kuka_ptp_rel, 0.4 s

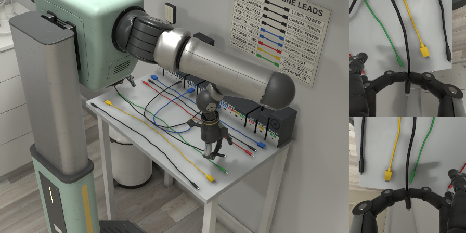R joints 65 67 -109 132 -65 -45 135, 299 -316 82, 13 -12 -98, 96 26 10, 0, tips 0 -11 129, 23 78 145, 0 7 131, -23 78 145. L joints 68 55 -111 129 -69 -44 136, 327 264 81, 16 10 -98, -90 43 -10, 0, tips 0 11 128, 23 -78 145, 0 -7 130, -23 -83 143. Torso joints 864. Base. Camera -669 -1021 1156, 58 54 -61, 70 -72 2

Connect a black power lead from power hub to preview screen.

R: PTP_REL {A1 2.32, A2 -2.33, A3 1.78, A4 4.37, A5 -4.12, A6 1.76, A7 -8.29}
R: SET_thumb({thumb_x 0.0, thumb_y -1.6, thumb_z 1.0})
R: SET_middle({middle_x 0.0, middle_y 2.1, middle_z 2.1})
L: PTP_REL {A1 3.74, A2 3.90, A3 2.46, A4 5.65, A5 -1.00, A6 6.54, A7 -15.99}
L: SET_thumb({thumb_x 0.0, thumb_y -2.7, thumb_z -1.4})
L: SET_middle({middle_x 0.0, middle_y 3.2, middle_z -3.0})
